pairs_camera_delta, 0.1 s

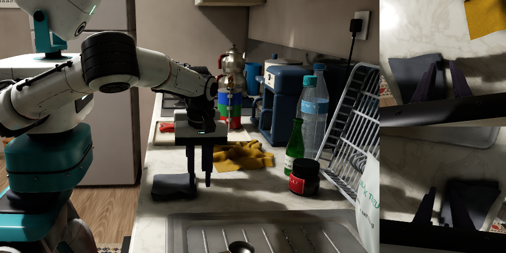R 27 145 922, 0 92 39, -100 1 -4, 30. L 20 117 1015, 0 97 22, 100 -1 4, 30. Base. Camera 446, 0 -96 -29

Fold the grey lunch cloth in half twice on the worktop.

R: position x=-3 y=-14 z=-7 rotation rx=+0.4 ry=-0.9 rz=-0.9 | L: position x=-4 y=-14 z=-4 rotation rx=-0.3 ry=-0.2 rz=-0.9 | base forward=+0 left=+0 turn_left=+0.0
